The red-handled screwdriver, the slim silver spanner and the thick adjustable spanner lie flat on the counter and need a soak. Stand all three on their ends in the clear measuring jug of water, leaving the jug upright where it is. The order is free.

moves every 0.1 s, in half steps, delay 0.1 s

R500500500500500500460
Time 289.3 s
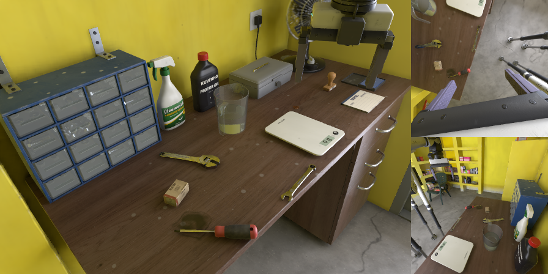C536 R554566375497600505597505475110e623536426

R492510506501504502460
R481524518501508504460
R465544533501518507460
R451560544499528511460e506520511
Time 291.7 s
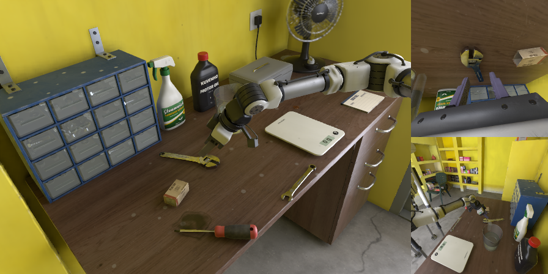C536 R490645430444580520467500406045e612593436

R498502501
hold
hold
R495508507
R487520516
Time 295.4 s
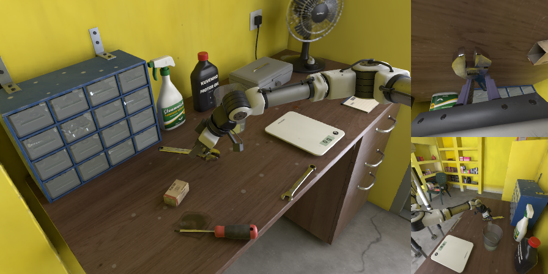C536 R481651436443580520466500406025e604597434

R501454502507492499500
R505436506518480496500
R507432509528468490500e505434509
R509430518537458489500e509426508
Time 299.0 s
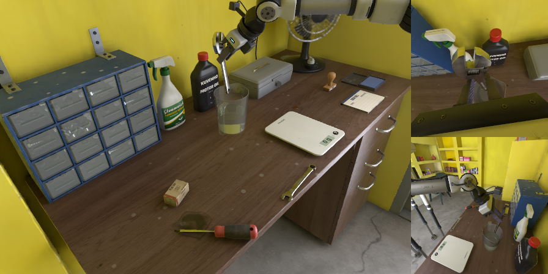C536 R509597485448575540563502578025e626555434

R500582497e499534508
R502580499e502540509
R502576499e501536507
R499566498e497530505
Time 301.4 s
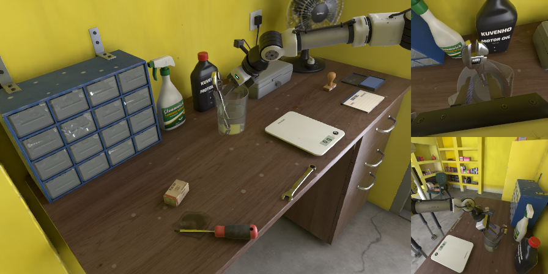C536 R513620481448576539564504577031e631565436

R568456434455522520500e588494482
R571488429445528521500e590520482
R568512428440530517500e583536483
R564528429436530512500e575540482
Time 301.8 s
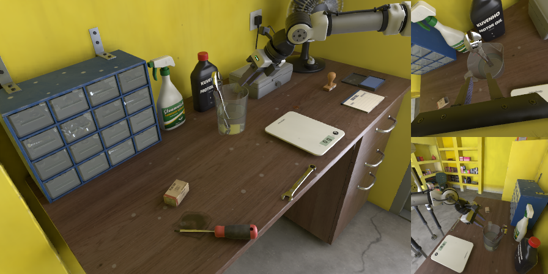C536 R528611466441578522573538557031e653564431

R561534432433532509500e562542482
R559536433433534502500e556540481
R559536433432534495500e546530481
R561538432433534489500e541520481
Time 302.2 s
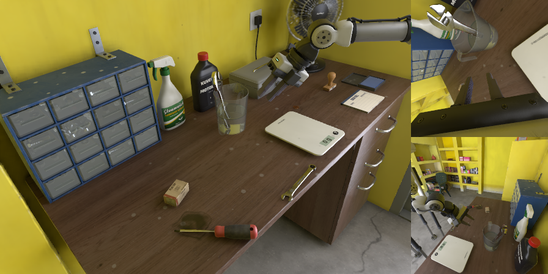C536 R540617453439579503578559521031e663570428

R562538433435536482500e536516481
R564540432439536477500e534508481
R564542429442536472500e531494481
R564546429447536468500e526488482
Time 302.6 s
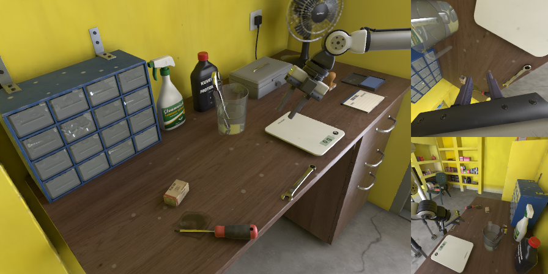C536 R553625439445581480583549473031e671573423

R563550428451534464500e519484485
R556558425458530467500e516484488
R544560430468526469500
R522552447480516478500
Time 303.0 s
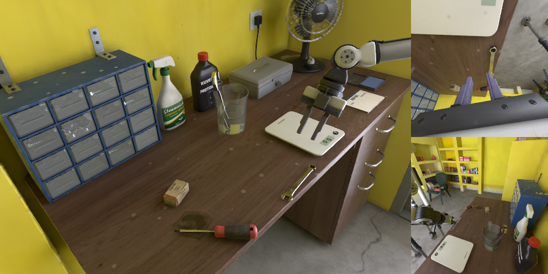C536 R566635423457583464579515440031e676570420

R502542468490508487500
R496524485
R498508494
R500500500500500500500
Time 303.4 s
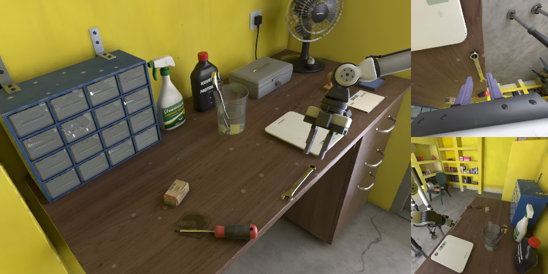C536 R568644415463583459574500433031e675571421

hold
hold
hold
R495516497
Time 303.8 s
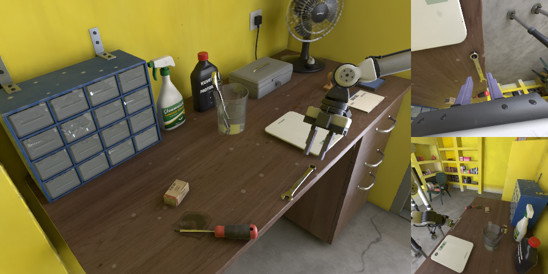C536 R568645415463583459574500433031e675571421

R487532493e486512511
R480544485e475514517
R478546479e475520517
R481544479e478524515
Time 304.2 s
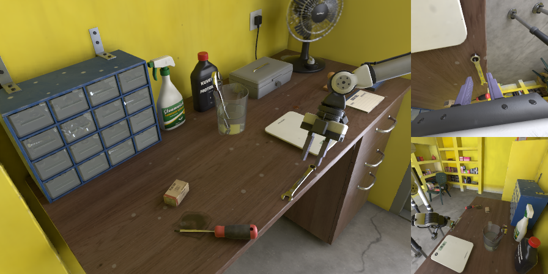C536 R565650414463583459574500433031e672573423

R485538484e481518512
R490528490e486510508
R496520495e491508505
hold
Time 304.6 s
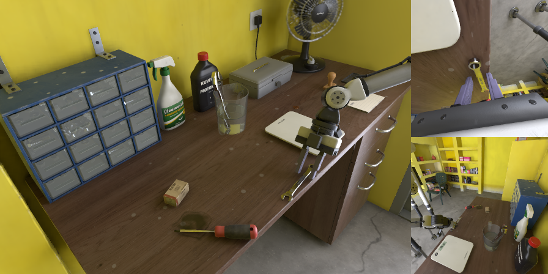C536 R562658410463583459574500433031e668577426

R499512498
hold
hold
R499512498500500500469
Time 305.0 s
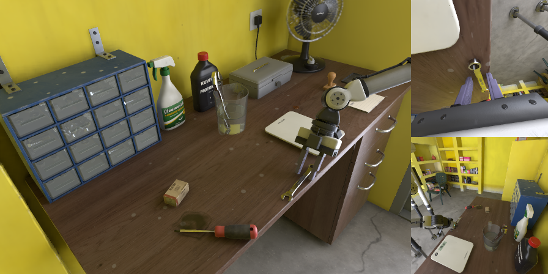C536 R562658410463583459574500433031e668577426

hold
hold
hold
hold
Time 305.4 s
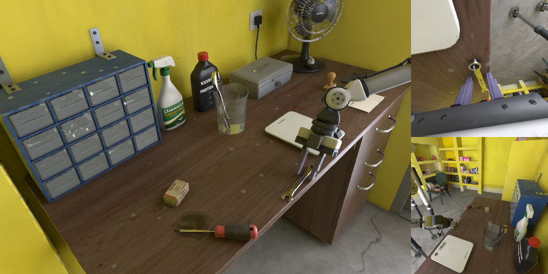C536 R562658410463583459574500433031e668578425

hold
hold
hold
hold
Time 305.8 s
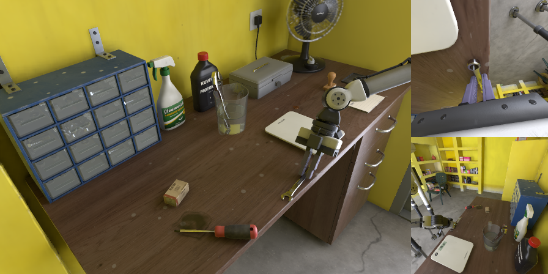C536 R562658410463583459574500433012e668577425

hold
R497490500
R495466504504498499500
R493434513514496499500e496444498
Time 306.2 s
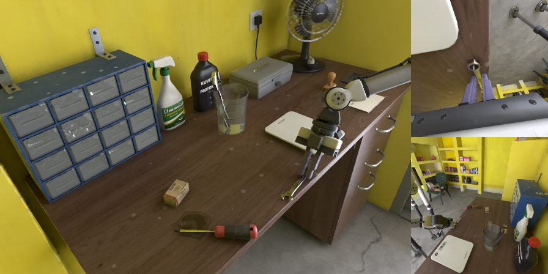C536 R562658410463583459574500433012e668577425

R488414527523492497500e489420499
R478408543530488496500e472410500
R469410558538484496500e459410499
R464414567543482494500e454430503
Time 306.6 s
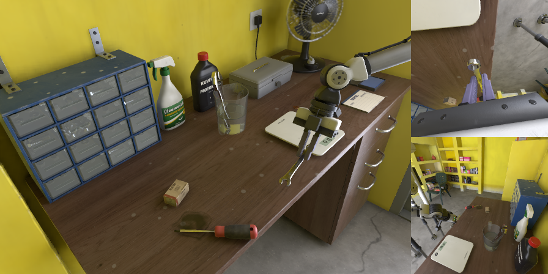C536 R558639417467591473579511440012e663557425

R459418571547482491500e449458510
R458424576547480488500e446480515
R456428580547478486500e439494520
R456430583548478483500e432496521
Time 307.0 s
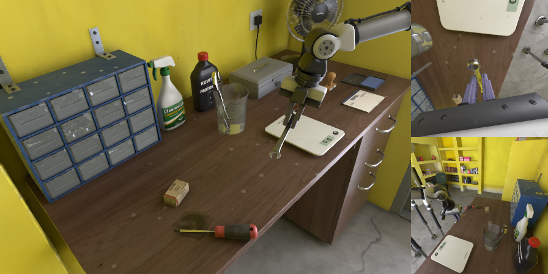C536 R551623431475597497587521455012e655552427

R456430583548480480500e427490517
R454432584547480478500e422490514
R451434587545480477500e419496513
R449438591543480474500e415494509
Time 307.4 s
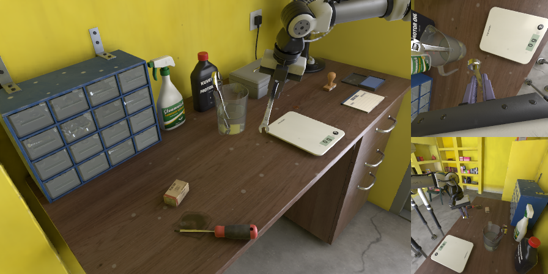C536 R540606450489595531596518479012e635550431

R446440593540482473500e413498505
R443446596537484473500e409500501
R442456597531486475500e411494494
R444470593525490480500e417492489
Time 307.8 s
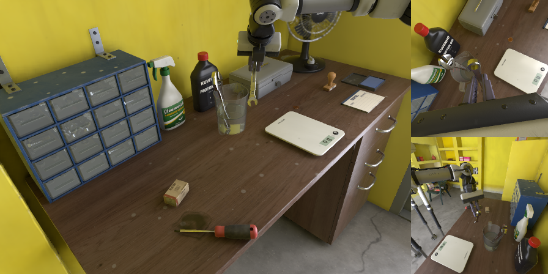C536 R531595467500585552600504493012e621550432

R448484582519492485500e427500489
R458496563
R472502545
R487504526
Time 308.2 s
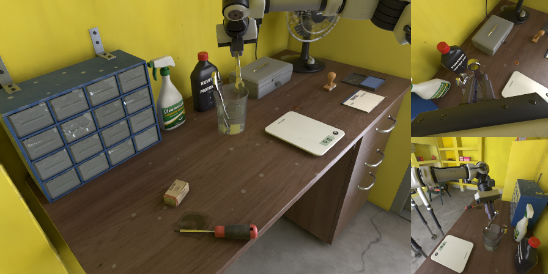C536 R520590484507578563600493498012e605550430

hold
hold
R500500500502500499500
R500500500
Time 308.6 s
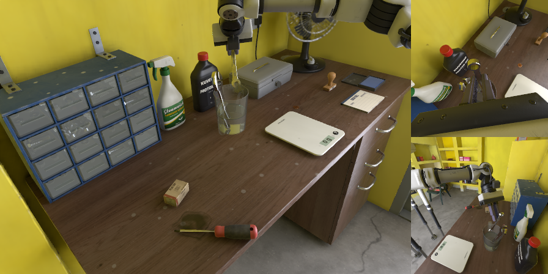C536 R518591487506577563600493499012e603551430

R500504500500500500500
R502518496496500501500
R501534492493500501500
R499556493
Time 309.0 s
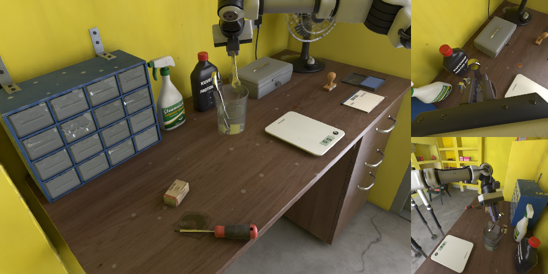C536 R518592487506578563600493499012e603551430

R499576496e500530510
R502586499e503534510
R500586500498500501500e500538510
R500584500e497542510
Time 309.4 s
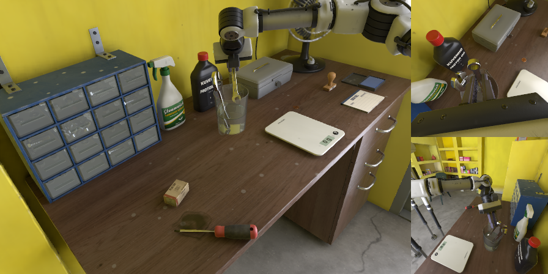C536 R518609486506579561600493499012e603560433

R499582498e496542508
R500570497e495536507
R500554497e495524504
R500536500
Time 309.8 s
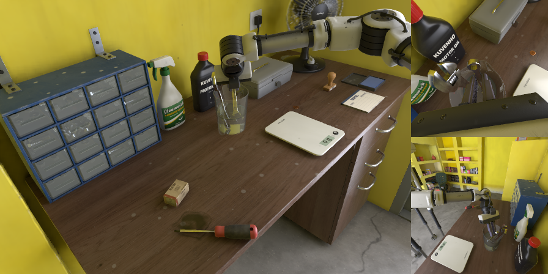C536 R518624486506579561600493499012e603566434

R500526500
R500514500
hold
hold
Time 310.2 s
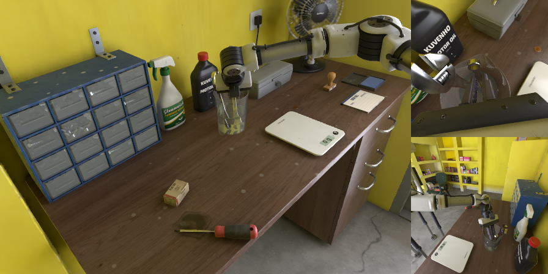C536 R518630486506579561600493499012e603569434

hold
hold
R500500500500500500510
R500500500500500500509
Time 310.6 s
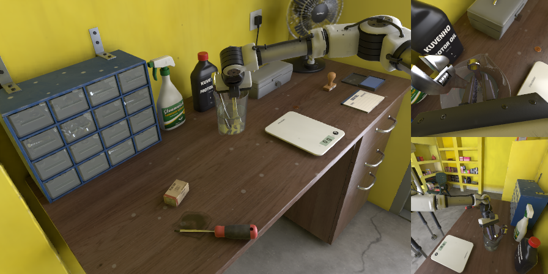C536 R518630486506579561600493499012e603569434

hold
hold
hold
hold
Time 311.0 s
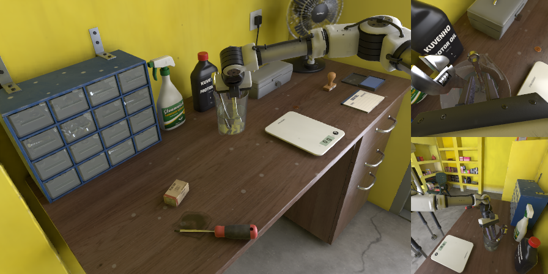C536 R518630486506579561600493499021e603569434

hold
hold
R500478487
R499454473
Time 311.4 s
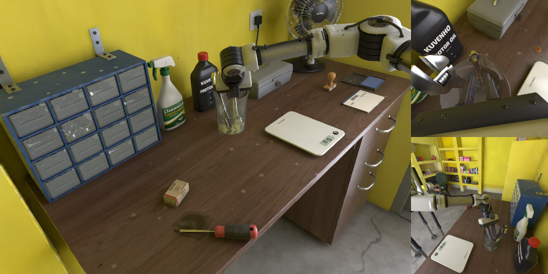C536 R518630486506579561600493499021e603569434

R497430457500496500500
R497420441500490500500e513450494
R498422420497480500500e529446495
R500438400496472501500e540454496
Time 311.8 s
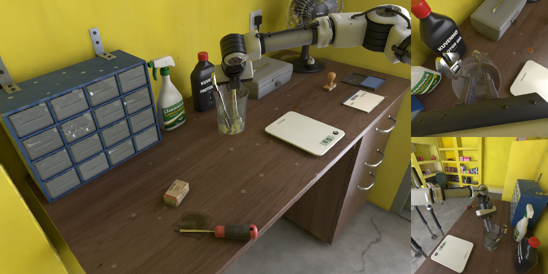C536 R517615475503579561600494504021e607559433

R506468388496466501500e546470500
R511494382496460501500e545488502
R511510379494456499500e544496504
R513516378493454501500e541502503
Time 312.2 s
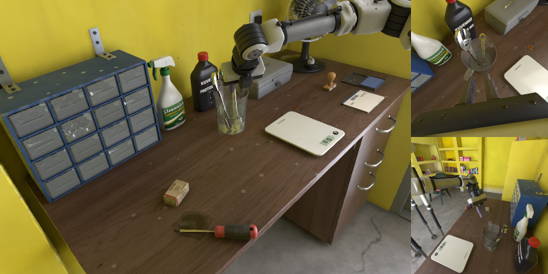C536 R518609454489581558596495526021e614555433

R513518378492452499500e534508504
R512518376492450499500e528510503
R512518376493450498500e521510504
R513518378493450498500e517512505
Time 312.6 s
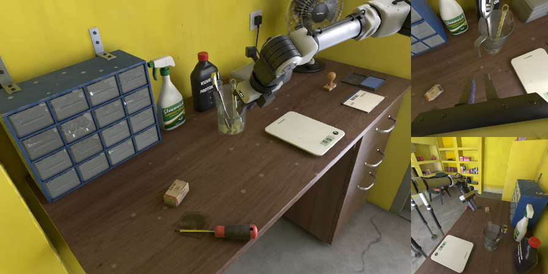C536 R520612429471583547581496558021e622555434

R513520378493450498500e507514505
R513520375493450498500e495514504
R513522375493452495500
R513524375493454495500
